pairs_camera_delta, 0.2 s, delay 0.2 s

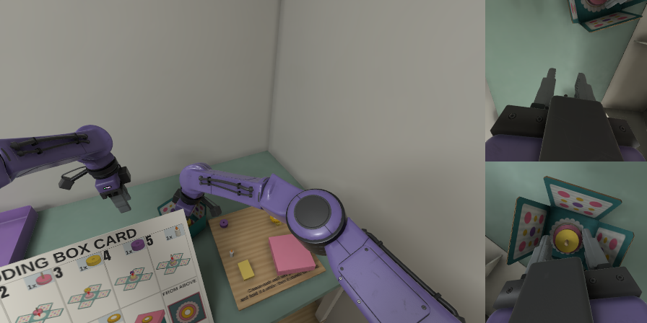R -196 185 726, -36 68 64, 25 -59 77, 52. L -348 122 653, 6 78 63, 38 56 -73, 35. Base. Camera 640, 0 -80 -61

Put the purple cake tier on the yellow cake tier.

R: position x=+47 y=-55 z=-38 rotation rx=-0.4 ry=+5.7 rz=+4.4 | L: position x=+0 y=+0 z=+0 | base forward=+0 left=+0 turn_left=+0.0
